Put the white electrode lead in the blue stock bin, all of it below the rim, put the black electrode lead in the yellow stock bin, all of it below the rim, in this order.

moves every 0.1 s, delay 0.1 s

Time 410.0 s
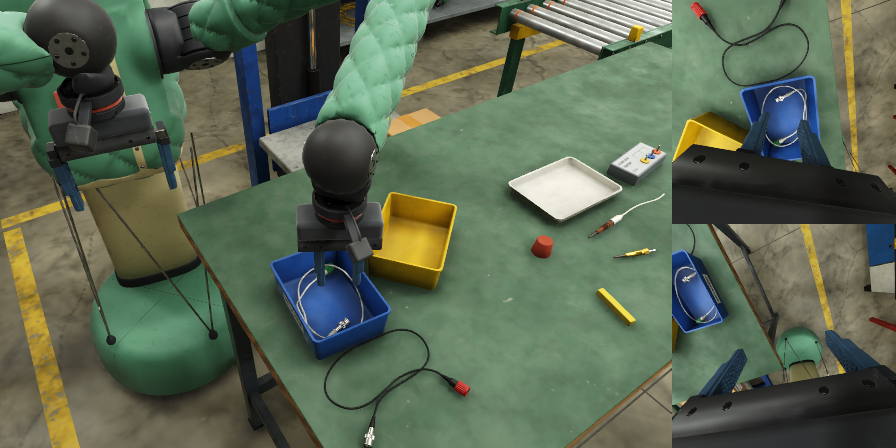C542 R429609383499600500409499460110e307569357 L502640372500600500400500498040e531549490

L513501486499519500500
L514501486500519500500
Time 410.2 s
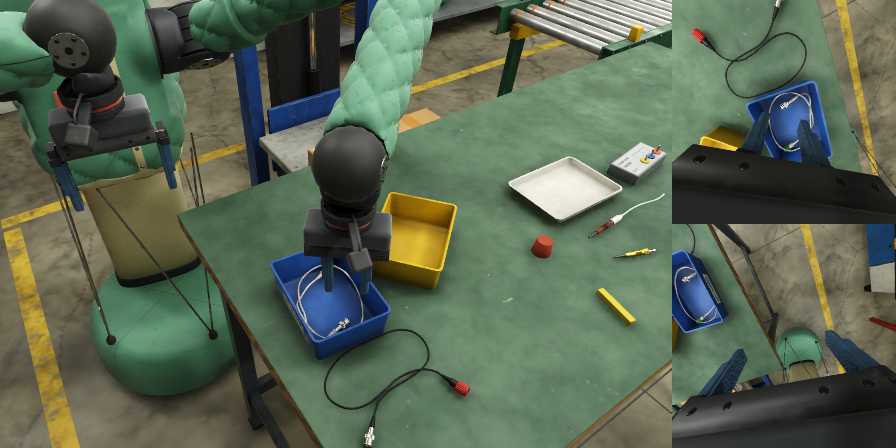C542 R429609383499600500409499460110e307569357 L505641368500600500401500513040e532551488

L514501485500519499500
L514501485500519499500
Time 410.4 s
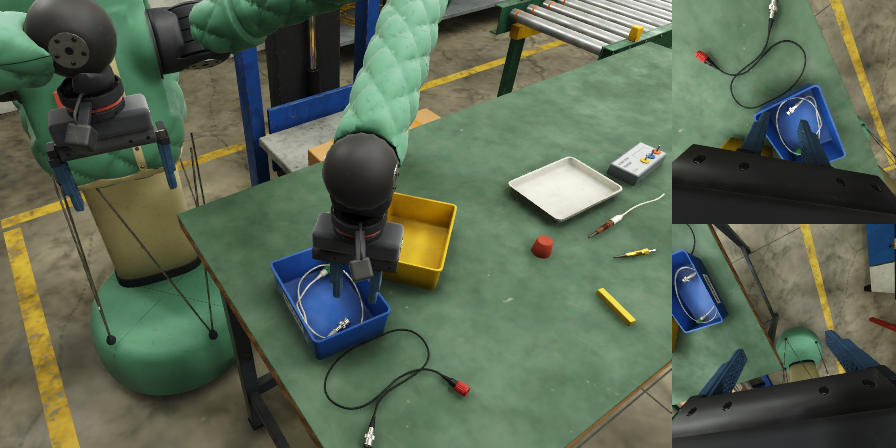C542 R429609383499600500409499460110e307569357 L508641366500600500403500526040e532553487

L513502486500519500500e501519482
L513501486500519500500
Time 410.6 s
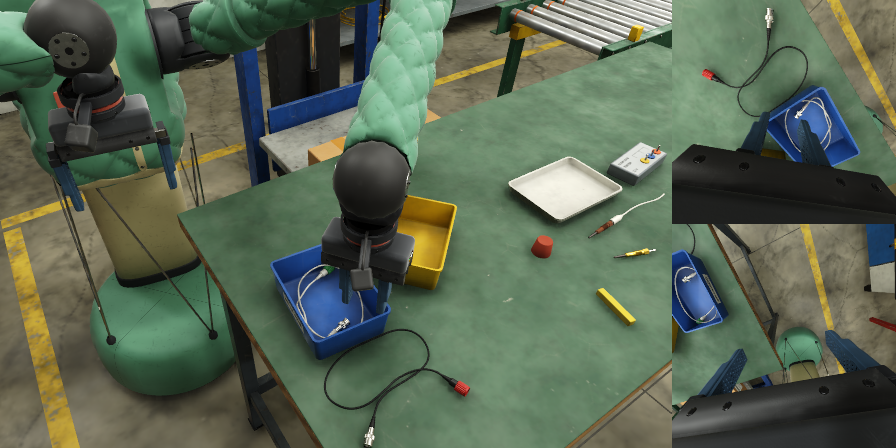C542 R429609383499600500409499460110e307569357 L511642362500600500408500539040e532555484

L514503487500518500500
L513502485499519500500
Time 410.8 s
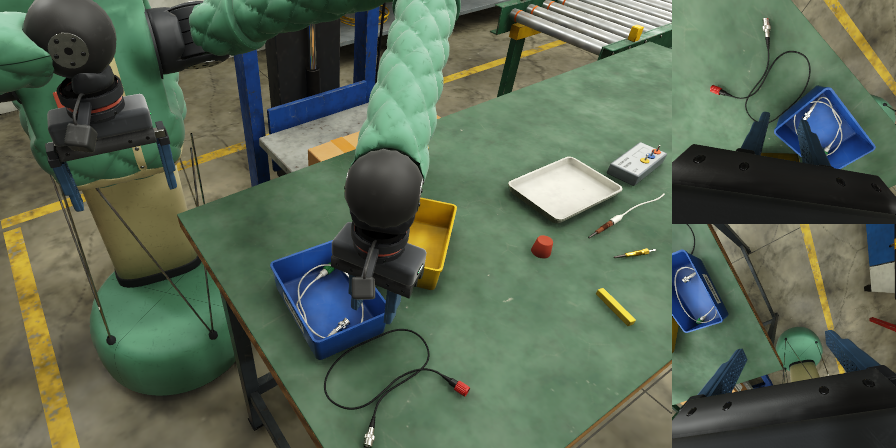C542 R429609383499600500409499460110e307569357 L514643359500600501414499551040e533558482

L513504486499519500500
L513506486499519499500
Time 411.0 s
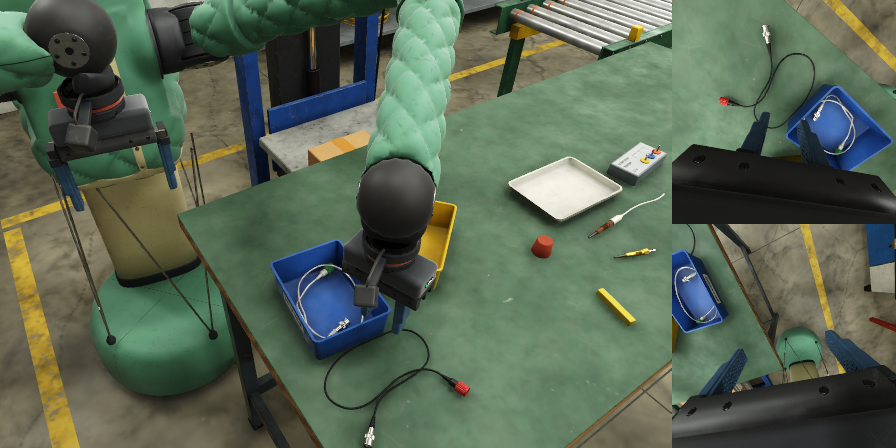C542 R429609383499600500409499459110e307568357 L517644356499600500422499562040e533561480

L513510487500518499500
L510517489500514499500
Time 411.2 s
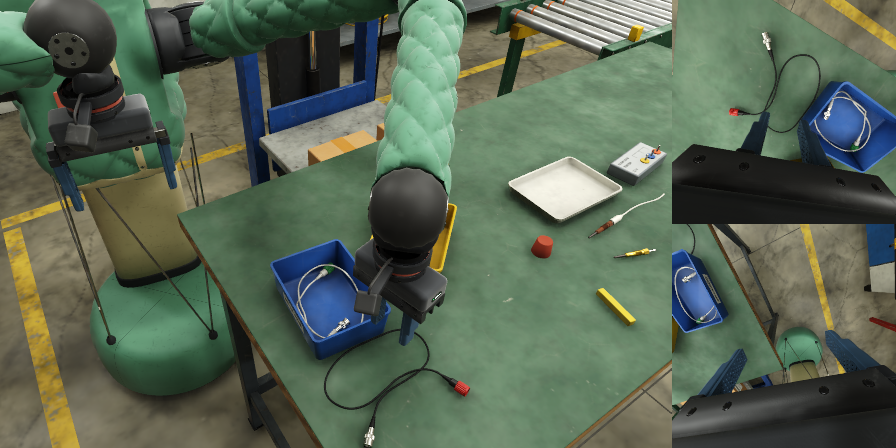C542 R429609383499600500409499460110e307568357 L520645353500600500431500572040e533563478

L507525492500510500500
L504524496500506500500
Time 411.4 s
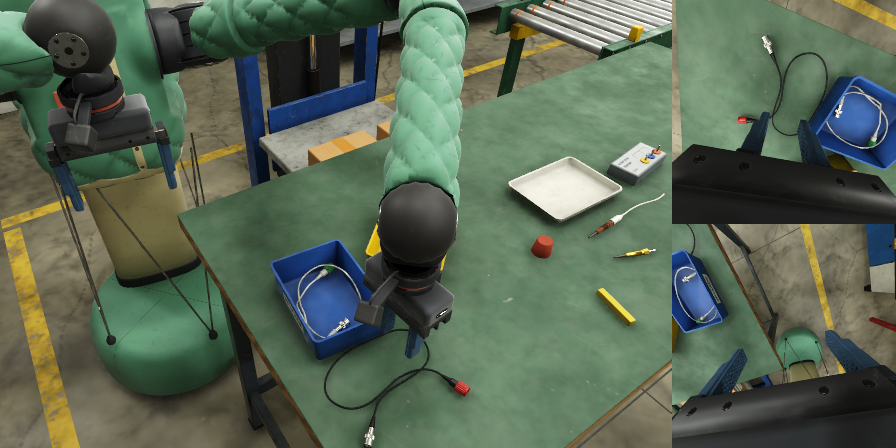C542 R429609383499600500409499460110e307568357 L523649351500600500439500579040e532566475

L500517499
L499508501
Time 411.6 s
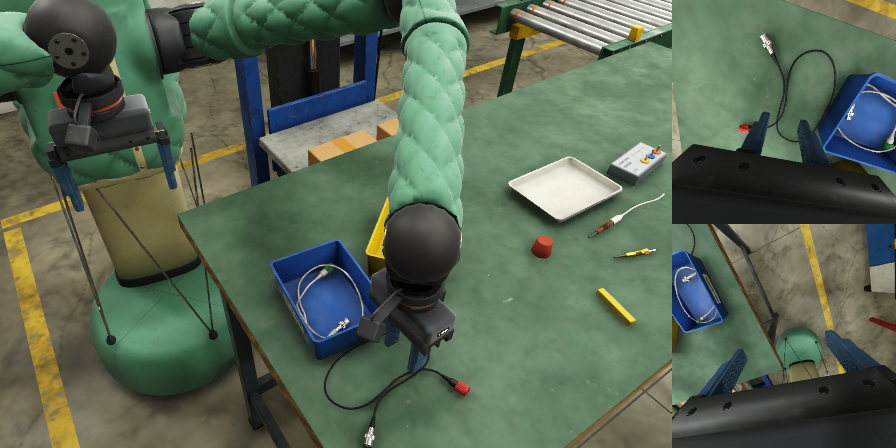C542 R429609383499600500409499460110e307568357 L524654349500600501443499582040e533569473

hold
hold
